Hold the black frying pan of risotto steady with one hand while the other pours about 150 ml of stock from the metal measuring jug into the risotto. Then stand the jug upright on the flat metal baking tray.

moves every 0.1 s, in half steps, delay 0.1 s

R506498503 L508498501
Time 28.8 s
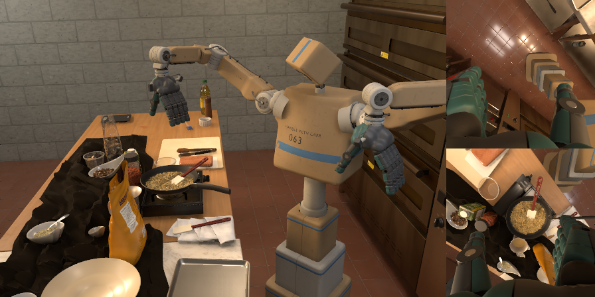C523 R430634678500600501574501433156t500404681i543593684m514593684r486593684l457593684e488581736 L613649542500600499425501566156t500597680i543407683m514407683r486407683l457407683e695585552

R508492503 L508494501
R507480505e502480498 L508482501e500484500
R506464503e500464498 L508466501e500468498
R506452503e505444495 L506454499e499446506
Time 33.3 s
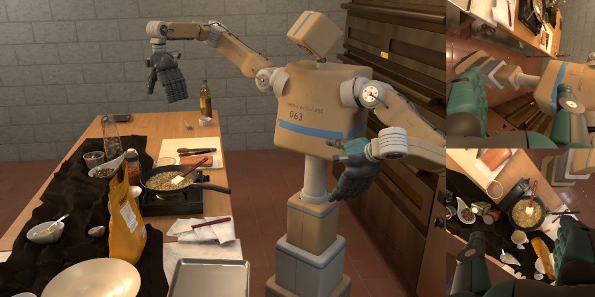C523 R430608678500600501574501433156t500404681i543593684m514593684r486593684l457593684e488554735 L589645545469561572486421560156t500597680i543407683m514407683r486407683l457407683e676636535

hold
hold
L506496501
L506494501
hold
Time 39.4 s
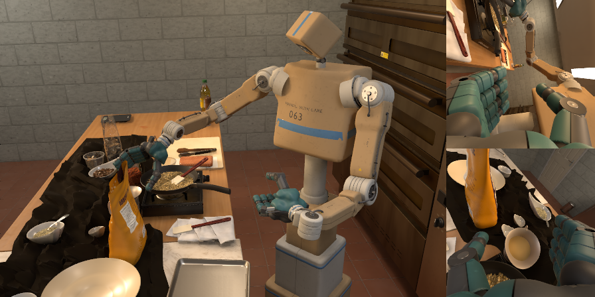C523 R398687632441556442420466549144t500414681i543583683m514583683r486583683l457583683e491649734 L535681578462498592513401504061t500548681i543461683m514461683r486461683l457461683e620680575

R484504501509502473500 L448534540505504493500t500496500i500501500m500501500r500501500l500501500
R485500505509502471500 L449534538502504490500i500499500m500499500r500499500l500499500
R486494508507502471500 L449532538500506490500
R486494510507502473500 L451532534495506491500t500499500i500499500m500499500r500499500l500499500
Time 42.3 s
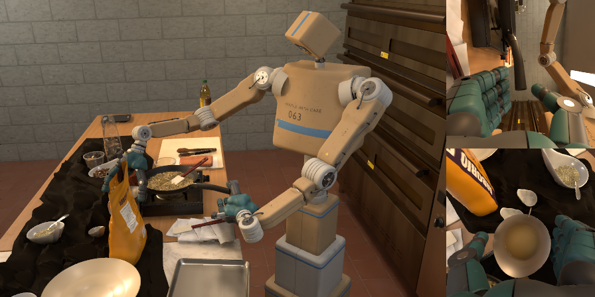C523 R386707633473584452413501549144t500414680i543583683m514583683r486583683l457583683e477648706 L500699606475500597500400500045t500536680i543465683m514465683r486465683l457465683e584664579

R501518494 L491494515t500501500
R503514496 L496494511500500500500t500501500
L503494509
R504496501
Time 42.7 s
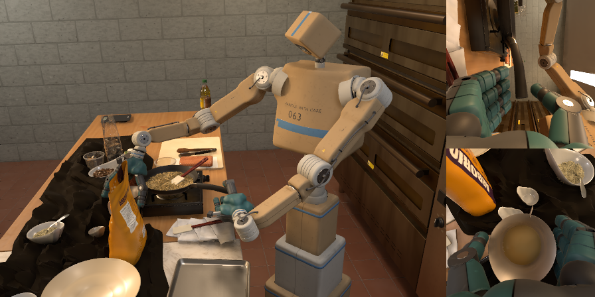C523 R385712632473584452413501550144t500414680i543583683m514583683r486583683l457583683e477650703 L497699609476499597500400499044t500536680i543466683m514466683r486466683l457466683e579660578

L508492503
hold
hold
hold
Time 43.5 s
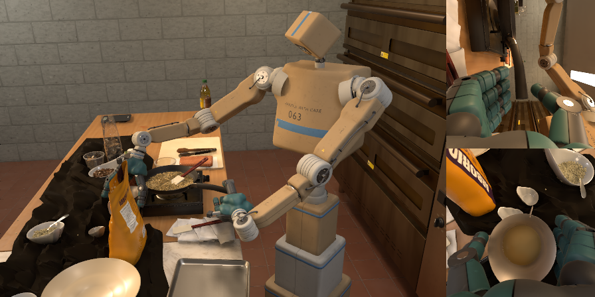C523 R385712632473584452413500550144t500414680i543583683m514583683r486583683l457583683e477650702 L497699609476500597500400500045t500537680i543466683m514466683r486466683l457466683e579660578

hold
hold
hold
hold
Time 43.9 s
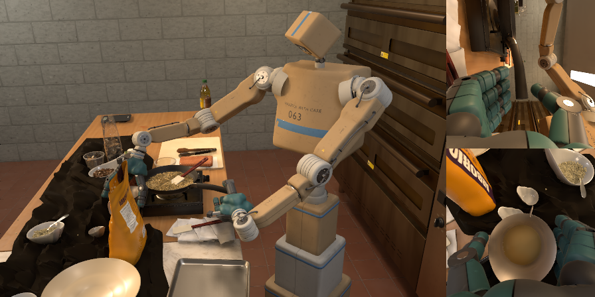C523 R385712632473584452413500550144t500414680i543583683m514583683r486583683l457583683e477650703 L497699609476500597500400500045t500537680i543466683m514466683r486466683l457466683e579660578

hold
Rt500501500i500498500m500498500r500498500l500498500
Rt500505500i500494500m500494500r500494500l500494500 Lt500496500i500504500m500504500r500504500l500504500
hold
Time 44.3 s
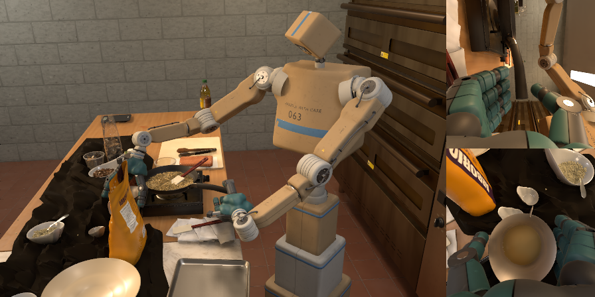C523 R385712632473584452413500550142t500414681i543582683m514582683r486582683l457582683e477650703 L497699609476500597500400500045t500536680i543466683m514466683r486466683l457466683e579660578

Rt500504500i500494500m500494500r500494500l500494500 Li500504500m500504500r500504500l500504500
Rt500504500i500495500m500495500r500495500l500495500 Lt500496500i500504500m500504500r500504500l500504500
Rt500504500i500494500m500494500r500494500l500494500 Lt500496500i500504500m500504500r500504500l500504500
Rt500504499i500494500m500494500r500494500l500494500 Li500504500m500504500r500504500l500504500
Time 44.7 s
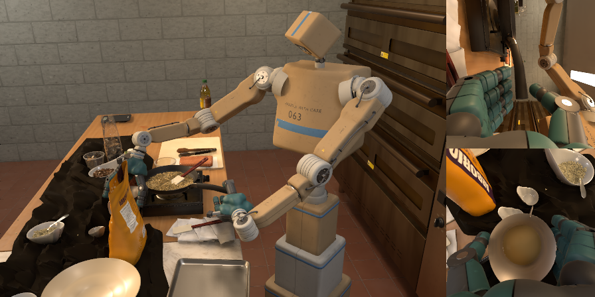C523 R385712632473584452413500550130t500419681i543575683m514575683r486575683l457575683e477650703 L497699609476500597500400500036t500532680i543471683m514471683r486471683l457471683e579660578

Rt500504499i500494500m500500501r500494500l500494500 Lt500496500i500504500m500504500r500504500l500504500
Rt500504499i500494500m500501500r500494500l500494500 Li500504500m500504500r500504500l500504500
Rt500505500i500494500r500494500l500494500 Lt500496500i500504500m500504500r500504500l500504500
Rt500499500m500503500 Li500504500m500504500r500504500l500504500
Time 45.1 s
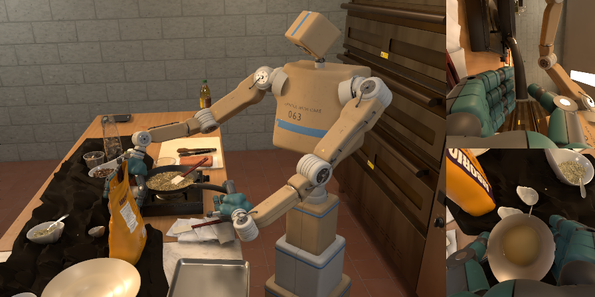C523 R385712632473584452413500550121t500424680i543570683m514570683r486570683l457570683e477650703 L497699609476500597500400500027t500529680i543475683m514475683r486475683l457475683e579660578

Ri500494500r500494500l500494500 Lt500496500i500504500m500504500r500504500l500504500
L510492504i500504500m500504500r500504500l500504500
Ri500494500r500494500l500494500 Lt500497500i500504500m500504500r500504500l500504500
Ri500494500r500494500l500494500 Lt500497500i500504500m500504500r500504500l500504500
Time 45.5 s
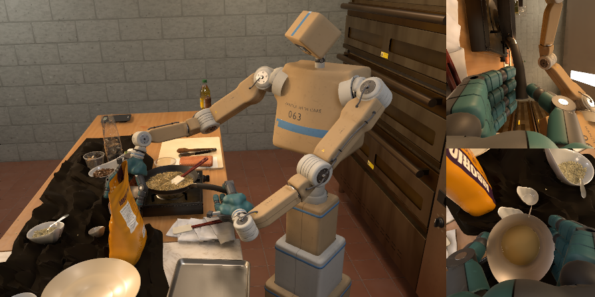C523 R385712632473584452413500550120t500422680i543568683m514568683r486568683l457568683e477650703 L497699609475500597500400500019t500525680i543480683m514480683r486480683l457480683e579660578

Lt500497500i500504500m500504500r500504500l500504500
Ri500494500r500494500l500494500 Lt500497500i500504500m500504500r500504500l500504500
Lt500502500i500504500m500504500r500504500l500504500
Li500504500m500504500r500504500l500504500
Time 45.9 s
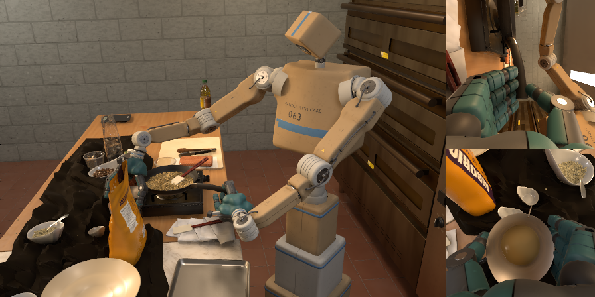C523 R385712632473584452413500550120t500421680i543567683m514567683r486567683l457567683e477650703 L497699609476500597500400500013t500523680i543485683m514485683r486485683l457485683e579660578

Ri500494500r500494500l500494500 Li500504500m500504500r500499500l500504500
Rt500508502i500497501m500497501r500497501l500497501 Li500504500m500504500l500504500
Rt500517503i500493501m500493501r500493501l500493501 Li500505500m500505500l500505500
Rt500526503i500490501m500490501r500490501l500490501
Rt500525502i500489501m500489501r500489501l500489501 Lt500501501i500505500m500505500l500505500
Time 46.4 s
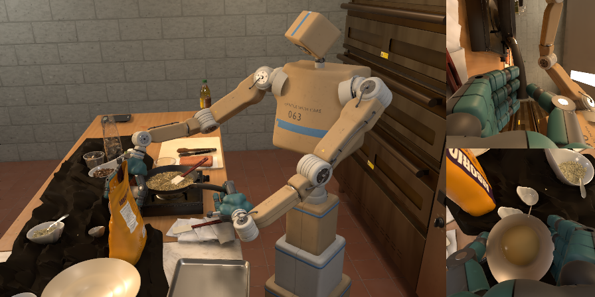C523 R385712632473584452413500550117t500423680i543566684m514566684r486566684l457566684e477650703 L497699609476500597500400500013t500526680i543487684m514487684r486487684l457487684e579660578

Lt500499500i500501499m500501499r500501499l500501499
Lt500491497i500504498m500504498r500504498l500504498
Lt500483494i500507497m500507497r500507497l500507497
Rt500524501i500489500m500489500r500489500l500489500 Lt500480492i500509496m500509496r500509496l500509496
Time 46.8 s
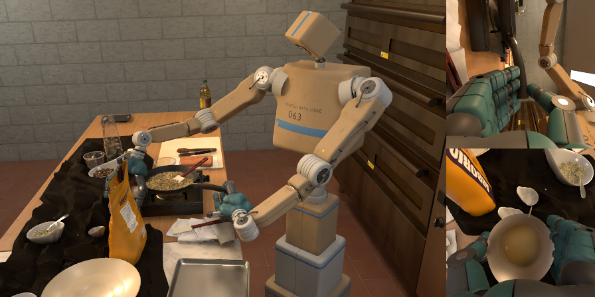C523 R385712632473584452413500550114t500426681i543566684m514566684r486566684l457566684e477650703 L497699609475500597500400500011t500525680i543488683m514488683r486488683l457488683e579660578

Lt500486495i500507497m500508497r500508497l500507497
Lt500489497i500506498m500507498r500507498l500506498
hold
Lt500489496
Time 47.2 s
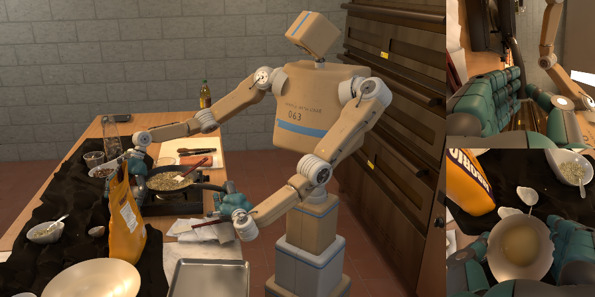C523 R385712632473584453413500550113t500426680i543566683m514566683r486566683l457565683e477650703 L497699609475500597500400500008t500523679i543488683m514488683r486488683l457489683e579660578

R504494501500500498500 Lm500507497r500507497
hold
hold
L510490504
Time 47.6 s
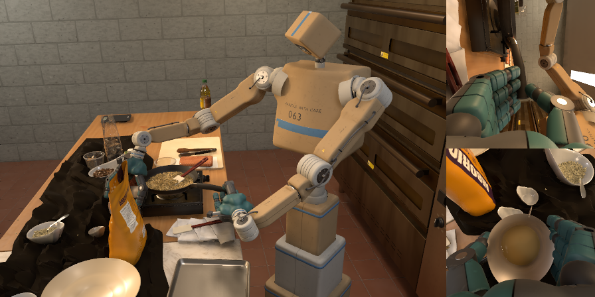C523 R385712632473584453413500550113t500426680i543566683m514566683r486566683l457566683e477650702 L497699609475500597500400500008t500523679i543489683m514489683r486488683l457489683e579660578

hold
hold
hold
hold
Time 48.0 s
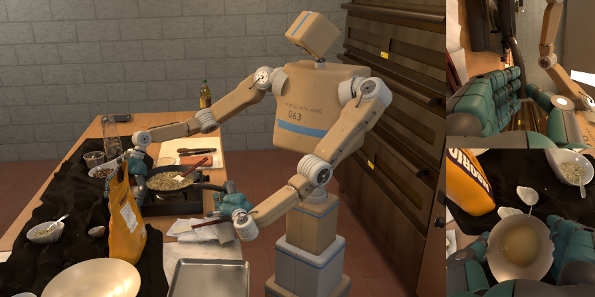C523 R385712632473584453413500550113t500426680i543566683m514566683r486566683l457565683e477650702 L497699609475500597500400500008t500523679i543489683m514489683r486488683l457489683e579660578

hold
hold
hold
hold
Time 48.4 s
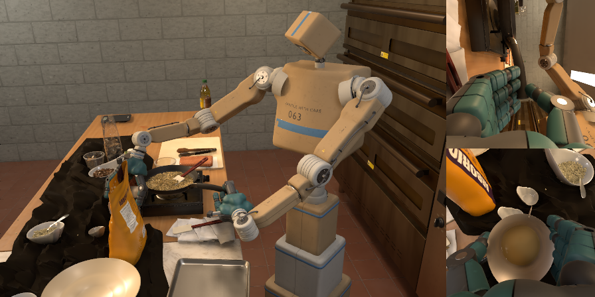C523 R385712632473584453413500550113t500427680i543566683m514566683r486566683l457565683e477650702 L497699609475500597500400500008t500523679i543489683m514489683r486488683l457489683e579660578

hold
hold
hold
hold
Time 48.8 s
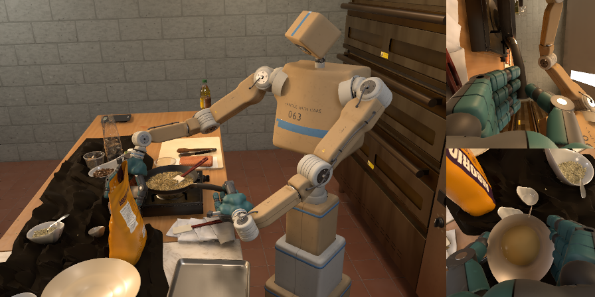C523 R385712632473584453413500550113t500427680i543566683m514566683r486566683l457565683e477650702 L497699609475500597500400500008t500523679i543489683m514489683r486488683l457489683e580660578

hold
hold
hold
hold
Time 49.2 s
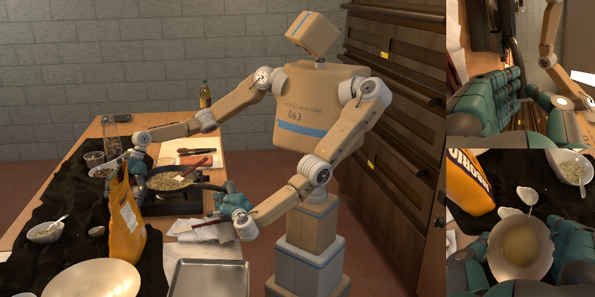C523 R385712632473584453413500550113t500427680i543566683m514566683r486566683l457565683e477650702 L497699609475500597500400500008t500523679i543489683m514489683r486488683l457489683e580660578

hold
hold
hold
hold
